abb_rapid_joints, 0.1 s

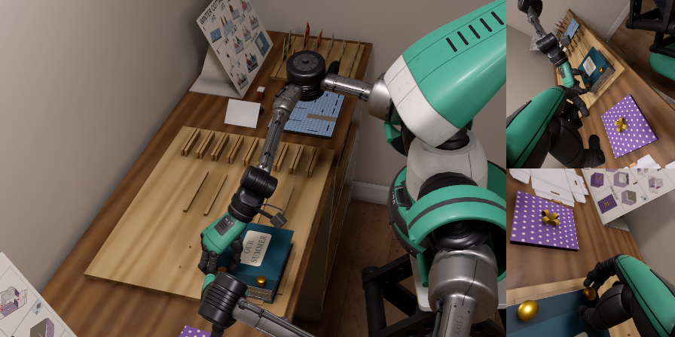R joints 102 30 -109 109 58 -49 56, 480 27 875, -1 -2 -100, 79 61 -2, 29, tips 15 24 124, 23 69 126, 6 68 125, -10 40 66, -22 39 60. L joints 78 80 -60 103 124 -80 -86, 454 299 1019, 29 -7 -96, 22 98 0, 18, tips 17 -23 107, 17 -70 108, 6 -44 74, -10 -40 66, -21 -39 59. Torso joints 238. Base. Camera 349 1049 1923, 5 -80 -60, -100 -7 0
T_ROB_R: MoveAbsJ [102.1,30.4,-108.6,108.7,57.8,-49.2,55.8], vmax, fine, tool0;
T_ROB_R: g_MoveTo 29.0;
T_ROB_R: Set_thumb [14.9,24.5,124.4];
T_ROB_R: Set_index [23.4,68.9,125.6];
T_ROB_R: Set_middle [5.7,68.1,125.2];
T_ROB_R: Set_ring [-10.1,40.0,65.9];
T_ROB_R: Set_little [-21.5,38.7,59.8];
T_ROB_L: MoveAbsJ [77.8,79.9,-59.5,102.9,123.6,-79.9,-85.8], vmax, fine, tool0;
T_ROB_L: g_MoveTo 18.4;
T_ROB_L: Set_thumb [17.2,-23.5,106.6];
T_ROB_L: Set_index [16.8,-70.2,107.9];
T_ROB_L: Set_middle [6.0,-43.5,74.0];
T_ROB_L: Set_ring [-10.1,-40.4,65.8];
T_ROB_L: Set_little [-21.2,-39.2,59.3];
Set_torso [238.1];
Set_base [0.0,0.0,0.0];

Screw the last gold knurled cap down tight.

T_ROB_R: MoveAbsJ [104.5,31.4,-111.8,103.9,77.7,-36.5,22.4], vmax, fine, tool0;
T_ROB_R: g_MoveTo 29.5;
T_ROB_R: Set_thumb [15.1,24.1,124.8];
T_ROB_R: Set_middle [6.7,69.1,125.2];
T_ROB_R: Set_ring [-10.1,40.0,66.0];
T_ROB_R: Set_little [-21.3,38.7,59.8];
T_ROB_L: MoveAbsJ [77.8,79.9,-59.6,102.8,123.6,-79.9,-85.9], vmax, fine, tool0;
T_ROB_L: g_MoveTo 18.3;
T_ROB_L: Set_thumb [17.1,-23.5,106.5];
T_ROB_L: Set_index [17.5,-70.5,107.9];
T_ROB_L: Set_middle [6.5,-43.1,73.9];
T_ROB_L: Set_ring [-10.2,-40.8,65.0];
T_ROB_L: Set_little [-21.5,-39.3,58.7];
